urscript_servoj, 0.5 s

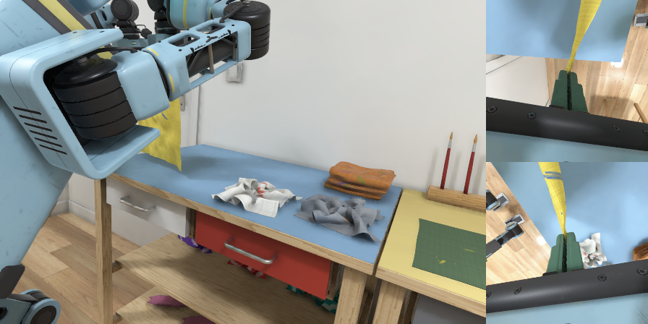R joints 152 18 -79 97 108 -107 7, 456 -49 1074, 19 -4 -98, 95 -24 19, 3. L joints 148 38 -78 94 104 -107 -45, 524 194 1077, 18 -4 -98, -95 25 -19, 2. Torso joints 293. Base. Camera -199 -667 1058, 85 47 -23, 50 -86 9
servoj([2.6493, 0.3220, -1.3707, 1.6949, 1.8871, -1.8613, 0.1153]) # right
rq_move(248) # right
servoj([2.5776, 0.6702, -1.3572, 1.6460, 1.8099, -1.8681, -0.7841]) # left
rq_move(250) # left
set_torso([0.293])
set_base([0.000, 0.000, 0.0000])

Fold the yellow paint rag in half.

servoj([2.6405, 0.4243, -1.3448, 1.8560, 1.9785, -1.8741, 0.2776]) # right
rq_move(241) # right
servoj([2.5525, 0.6246, -1.3419, 1.6817, 1.8507, -1.8678, -0.7667]) # left
rq_move(255) # left
